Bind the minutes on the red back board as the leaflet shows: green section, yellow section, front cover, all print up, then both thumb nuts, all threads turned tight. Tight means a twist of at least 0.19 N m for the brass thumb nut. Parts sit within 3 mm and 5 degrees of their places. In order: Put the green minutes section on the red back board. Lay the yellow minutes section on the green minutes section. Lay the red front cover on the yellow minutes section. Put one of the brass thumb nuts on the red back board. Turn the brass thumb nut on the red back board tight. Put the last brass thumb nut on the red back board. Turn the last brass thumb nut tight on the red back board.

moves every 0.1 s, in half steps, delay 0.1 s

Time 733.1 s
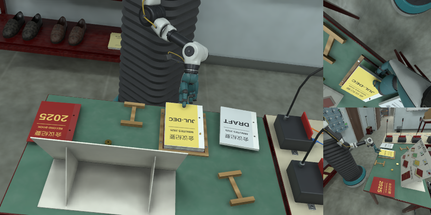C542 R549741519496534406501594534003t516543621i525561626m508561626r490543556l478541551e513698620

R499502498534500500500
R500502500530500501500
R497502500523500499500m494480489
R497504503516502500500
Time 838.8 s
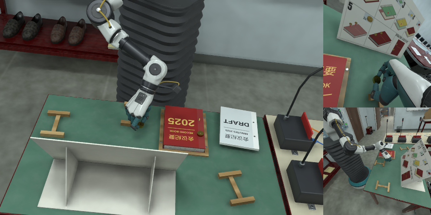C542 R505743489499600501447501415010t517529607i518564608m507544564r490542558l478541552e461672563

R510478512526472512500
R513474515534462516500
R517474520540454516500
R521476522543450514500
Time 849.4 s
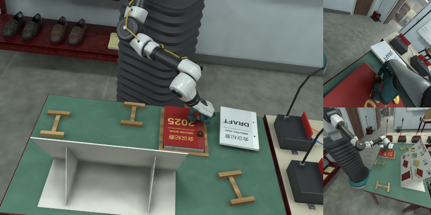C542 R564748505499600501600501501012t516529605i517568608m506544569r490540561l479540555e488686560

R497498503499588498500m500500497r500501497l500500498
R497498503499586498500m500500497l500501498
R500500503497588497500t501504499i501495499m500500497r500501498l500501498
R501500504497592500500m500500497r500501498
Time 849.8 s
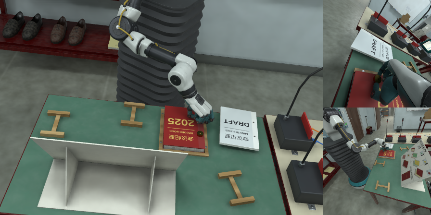C542 R563748505499600501583501444010t517530605i518565607m506544565r490541558l479541552e484692571

R500498506497598500500t500504499m500501498l500501499
R500498506497604500500t500505499i500494498r499501499
R501500504497612500500t501505499r499502499
R502500506497618500500
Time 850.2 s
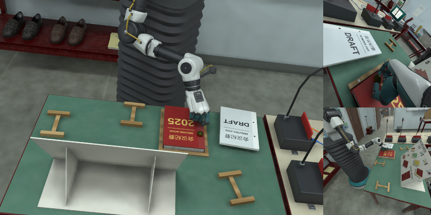C542 R562748505500600501526501403010t517530606i518564607m506545563r490542556l478542551e496700583

R502500506497620500500
R504500505497620500500
R504500505498620501500
R504500502498620501500
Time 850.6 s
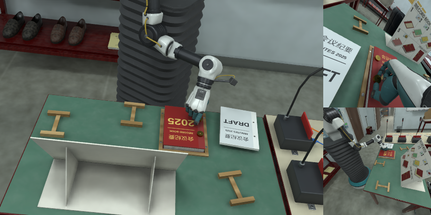C542 R562748506501600501446501416010t517530606i518564607m506545563r490543556l478542551e519701585

R504500502498620501500i501495499
R504498502498604501500t500502499i500498499
R503498500498588501500t500499500i500501500
R500498500498556501500t500497500i500502499
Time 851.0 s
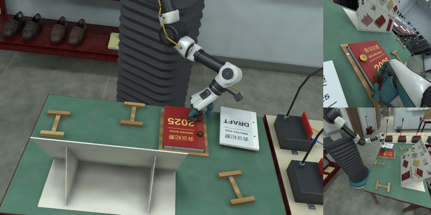C542 R563748507500600500403500474010t517530606i518565607m506545563r490543556l478542551e537692575

R500500500498526501500t500496501i500503499
R498500501t500497500i500502500
hold
Ri499501501m500499504r500499504l501498502
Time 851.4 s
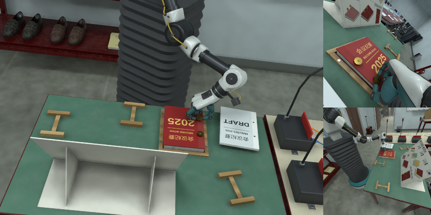C542 R563747507500600500401500485016t517526606i518568607m506545563r490543556l478542551e539690573

R500502500499492498500m500498507l501497503
R500502500499466498500m500498507r500498507l500498505
R498502501500438500500t500499500i500501500m500500506
R498502501500410500500m500501504r500501503l500500502
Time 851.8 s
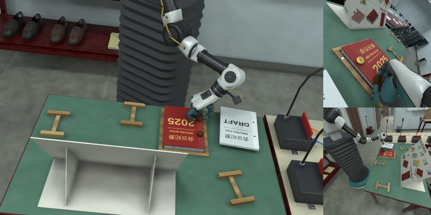C542 R563748506500600500407500464015t517525606i517568607m506543571r490541563l478539556e535694577

R497500500500392500500m500501503r500500502l501500502
R497500500499384498500r500500502
R499500498499382498500r500499502l501500502
R499500498499382498500l500500502
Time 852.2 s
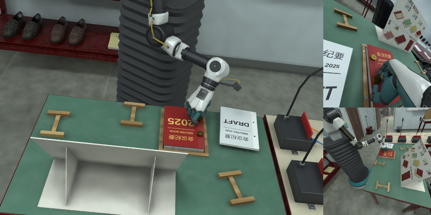C542 R563747506500600501460501408017t517524606i517569607m506544574r490541565l479539558e515702585

R500500497499382498500
R502502499499382498500r500500501
R503500497500384497500
R503500500500392497500
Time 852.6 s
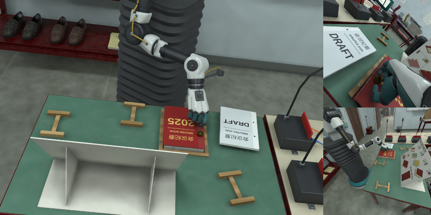C542 R562748505499600500540501409017t517524606i517569607m506544574r490541566l478539559e493699581

R504500499500398497500
R503502500502406499500
R503500497502412499500
R503500500502416499500
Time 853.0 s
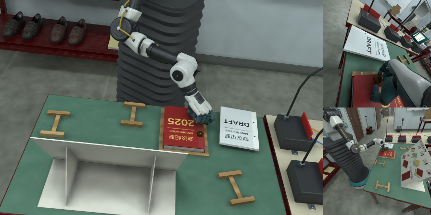C542 R563748505499600500589501454017t517524606i517569607m506544574r490541566l478539559e483690569

R503500500502416499500
R503500500503416500500
R504500499503414500500t501505500i501496500
R504500502503410500500i500500501
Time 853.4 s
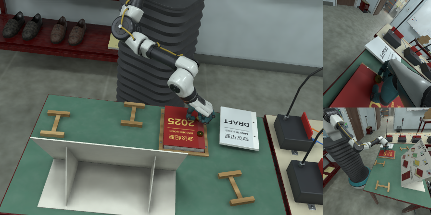C542 R563748504499600499599502512016t517525606i517569608m506544574r490541566l478539559e490685559

R504500502502406499500
R503500503502412499500i500500499
R501498504502424499500t500498500i501495498r500500499
R500498506501472502500t499500499i501492497m500500498r500500497l501501498
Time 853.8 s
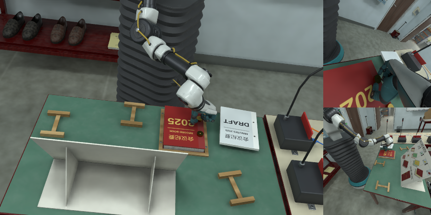C542 R564748504500600500575500567015t518528606i516573609m506544574r490541566l478539559e510682552

R495500504501528502500t499503498i502489496m500500497
R492500499498570501500t500505498m500500497r500500497l501501497
R492500499498590501500m500500497r500500497
R493502501500596500500m500500497r500500497l500500498
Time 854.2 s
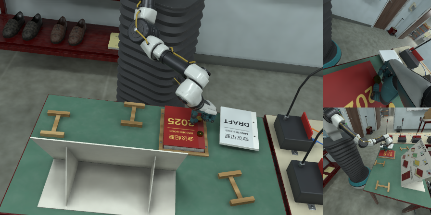C542 R564747504499600500593501536013t516528605i517569608m506544570r490541562l479540556e497684556

R494502502500594500500m500500497r500500497l500500498
R498500504499590498500t501503499m500500497r500500497l500500498
R500498503497588497500t501503499m500500497l500501498
R500498503497586497500t501504499i501495499m500500497r500501497l500501498
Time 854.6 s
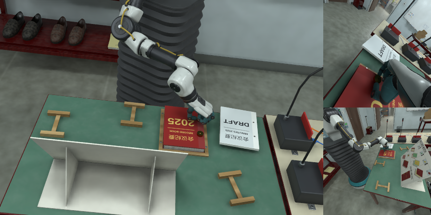C542 R563748504499600501596502474010t517530605i518565606m506544566r490541559l479540554e484688564

R500498503497586497500m500500497l500501498
R501500504499592498500t500505499i500494499m500501498l500501498
R501500504499596498500m500501498r500501499
R500500503499602498500
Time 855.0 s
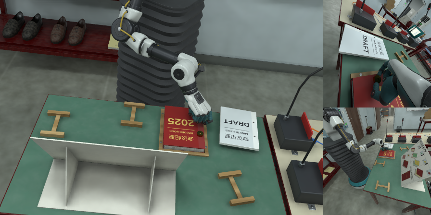C542 R563747505500600501562501422010t517530606i518564607m506545563r490542557l478542551e487696577

R500500503498610501500i501494498r499501499
R501500504498614501500
R501500504498618501500
R501502504498618501500
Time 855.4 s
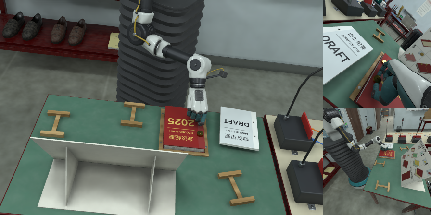C542 R562747506501600501488501401010t517530606i518564607m506545563r489542556l478542551e506702586

R503502503498618501500
R503500503498618501500
R503500503500618503500
R503500500501610502500t501503499i501497499
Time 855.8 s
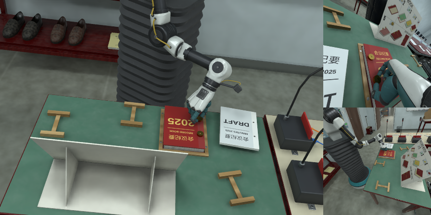C542 R563748506501600500418501442010t516530606i518564607m506545563r489542556l478542551e529697581

R503500500501590502500t501500500i500499500
R500500500500562500500t500498500i500502500
R498500501500530500500t500495501i499504500
R498500501500510500500t500496500
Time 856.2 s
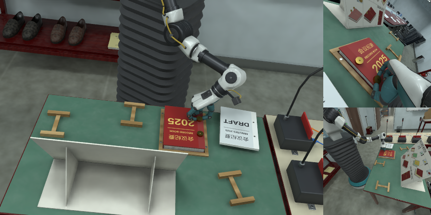C542 R563747506500600500401500484013t516527607i518566607m506545563r489542556l478542551e539690573

hold
Rm500499503r500499502l500499502
R501502502500494500500m500499506r500499504l501498503
R500502500500472500500i500501500r501497505l501498506
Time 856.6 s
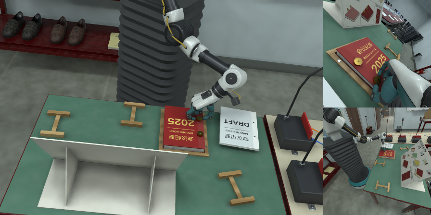C542 R563747506500600500401500484016t516525606i517568608m506544565r490541558l478541553e539690573

R498502501500444500500m500500506r500499506l500500504
R496502501500414500500m500500506l500500503
R496500501499394498500r500501503l500500502
R497500500499386498500r500500502
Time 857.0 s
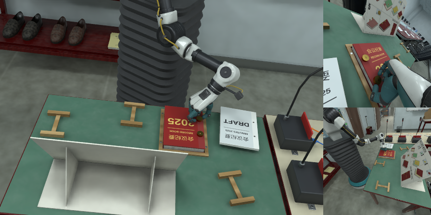C542 R563747506501600500424501435017t516525606i517569607m506544573r490540564l478540558e527698581

R499500498500382500500
R500500497500384500500r500500501l501500501
R499502498499382498500r500500501
R500502500499384498500m500500501l501499501
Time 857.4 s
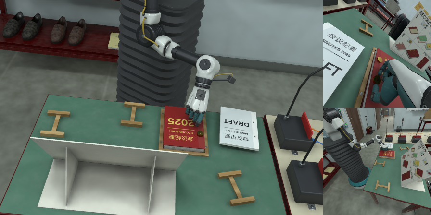C542 R562747505499600501496501400017t516525606i517569608m506544574r490540566l479540559e505702585

R503500500500382497500
R504500499500390497500
R503500497500398497500
R503502500500404497500
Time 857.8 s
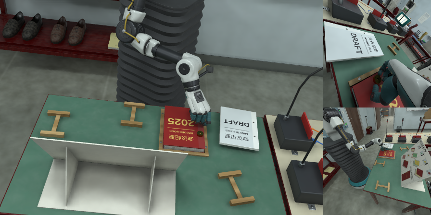C542 R563747505499600500568501426017t516525606i517569607m506544574r490540566l479539560e487695576

R503500500502410499500
R503502500502416499500
R503502500503418500500
R503500500504416499500
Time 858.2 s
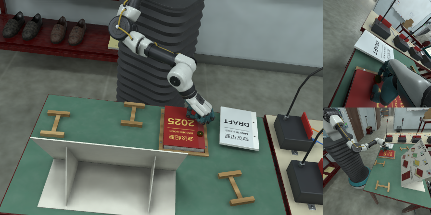C542 R563748505499600499598501479017t516525606i517569607m506544574r490540566l479539560e484687564

R503500500504416499500t501505500i500495501
R503500500502412499500i500500501
R504500502502406499500i500500499
R503500503502408499500
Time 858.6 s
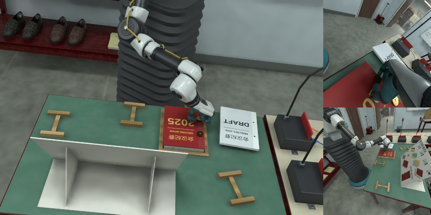C542 R564748504499600500591501541013t517529606i517571609m506544574r490540566l479539560e498684555

R502498506500420500500t500497500i501497499
R500500506501462502500t499499499i501493498m500500499r500500499l500500499
R495500504501518502500t500502498i502490497m500500497r500500497l500500497
R492502499500562503500t500506498l501500497
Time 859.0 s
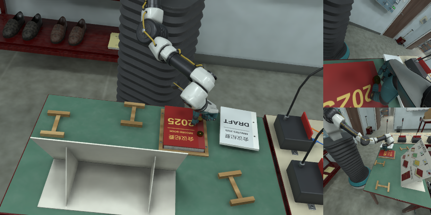C542 R565747505500600501577500564016t517527606i517571609m506544573r490540565l479539558e508682553

R492502499498586501500m500500497r500500497
R493502501498594501500t501504499m500500497r500500497l501501497
R495500504499594498500i501493497m500500497
R495500504499590498500m500500497r500500497l500500498
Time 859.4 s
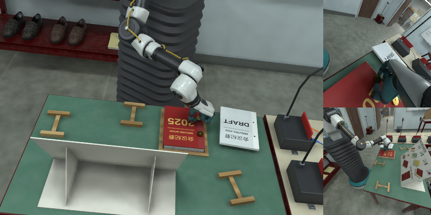C542 R563748504498600501600502508012t516530605i517569608m506544569r490540561l479540555e489685559

R497500503499586498500t502503499m500500497r500501497l500500498
R497500503499586498500t501503499i501494498m500500497l500500498
R501498504497586497500t501503499i501495499m500500497r500501498l500501498
R501498504497588497500i501495499m500500497r500501498
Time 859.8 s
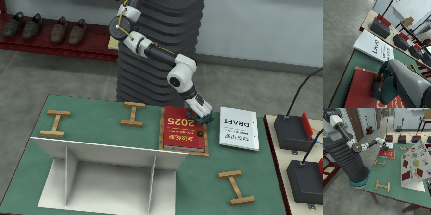C542 R562748504499600501587501450009t517531605i518566607m506544565r490541558l479540552e483691569

R501500504499594498500t501504499i501494499m500501498l500501499
R500500506497600500500t501505499m500501498r499501499l500501499
R501500504497608500500r499501499
R501500504497616500500i500494498
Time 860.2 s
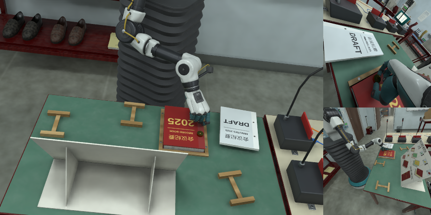C542 R562748505500600501536501407010t517530606i518564607m506545563r490542557l478541551e493699582

R502500506497620500500
R504500505498620501500
R503500503498620501500
R504500502498620501500
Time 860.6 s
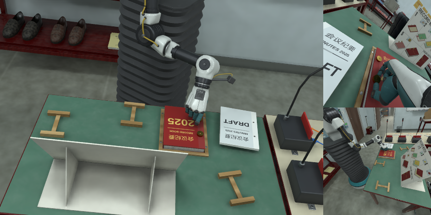C542 R562748506501600501455502411009t517530606i518563607m506545563r490542556l478541551e516701585

R504500502497618500500
R504500502498612501500t501504498i501498499r500501500
R503498500498596501500t500501500i500499500r500501500
R502498499498574501500t500498500i500501500r500499500
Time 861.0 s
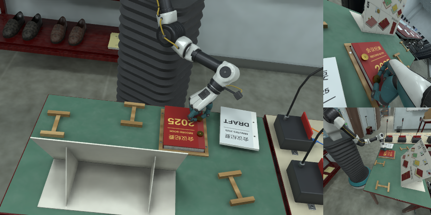C542 R563748507501600501406501467010t517530606i518564607m506545563r490543556l478541551e535693576

R500498497498542501500t500495502i499503500r500499500
Rt500496500i499503500
R499500498i500503500
Rt500499499
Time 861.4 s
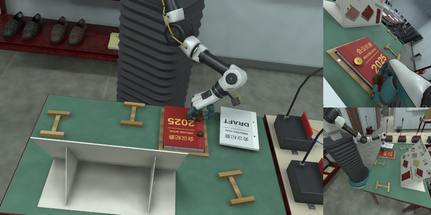C542 R563747506500600500401500485016t516525607i517567607m506545563r490542556l478541551e539690573

hold
R500502500499480498500m500500501
R498502501499452498500m500499505r500499502l501498502
R497502503500422500500m500498507r500499506l500498505
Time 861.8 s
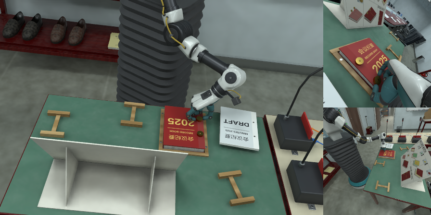C542 R563748506501600500405501470016t516525606i518568607m506544564r490541557l478541551e536693576

R497500500500400500500t501500500i500501500m500498508r500499505l500499504
R497502500499388498500m500500506l500500503
R496500498497384500500m500501504r500500502
R499500498497382500500i499500500r500500502l501500502
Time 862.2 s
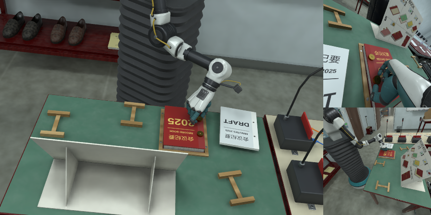C542 R562747506500600501451501413016t517525606i518569607m506543573r490540562l478540556e517701585

R500500497499382498500r500500502
R502502499500382497500m500500501r500500502l500500502
R502500499500382497500r500500502l500500502
R504500499500390497500r500500502
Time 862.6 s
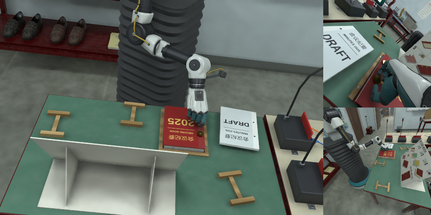C542 R562748505499600501532501405016t517525606i517569607m506544574r490540565l478539558e495700582

R504500499500396497500
R504500499500404497500
R503500500502410499500
R502500499502414499500
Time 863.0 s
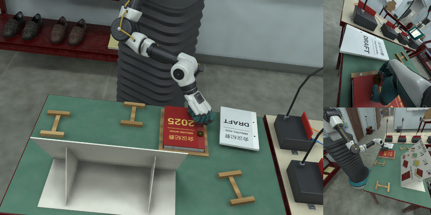C542 R563748505499600500585501447016t517525606i517569607m506543574r490540566l478539559e484691571

R503500497502416499500
R504500499502416499500
R504500502503416500500t500502500i500498500
R504500502503412500500t500505500i500496501
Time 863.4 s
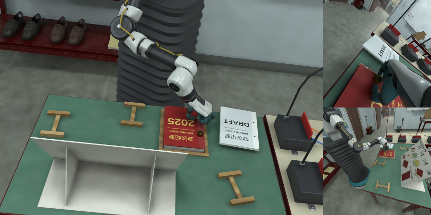C542 R563748504499600500600501504016t517525606i517568607m506543574r490540566l478539559e488685560

R503500500502408499500i500496501
R504500502502408499500i500501500
R501502504502414499500t500502500
R501500504501444502500
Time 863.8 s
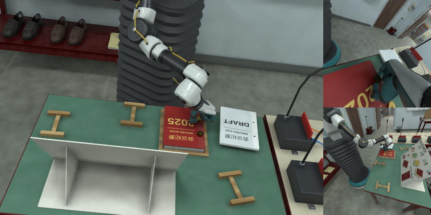C542 R564748504500600500578500562011t517530606i517568607m506544574r490540566l478539559e507682553

R500500503500500500500t500498500i500498500
R500500500498552501500t500501499i501495499m500500498r500500498l501500499
R496502501498582501500t500504498i501493498m500500497r500500497l501500497
R497500500500594500500i501494498m500500497r500500497
